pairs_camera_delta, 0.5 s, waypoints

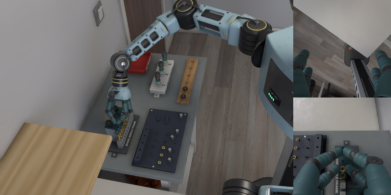R -107 84 1233, -5 97 24, -96 -11 25, 0, tips 19 -5 131, 19 8 131, -19 12 131, -19 -11 131. L 191 338 737, 11 67 73, -35 -66 66, 112, tips 19 66 131, 19 -66 131, -19 -66 131, -19 66 131. Base. Camera 1072, -11 -68 -73

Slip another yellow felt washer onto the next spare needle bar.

R: position x=+2 y=+8 z=+8 thumb thumb_x=+0 thumb_y=+3 thumb_z=-1 index index_x=+0 index_y=-3 index_z=-1 middle middle_x=+0 middle_y=-7 middle_z=-2 ring ring_x=+0 ring_y=+7 ring_z=-2 | L: position x=+0 y=+0 z=+0 rotation rx=+0.0 ry=-0.1 rz=+0.0 | base forward=+0 left=+0 turn_left=+0.0
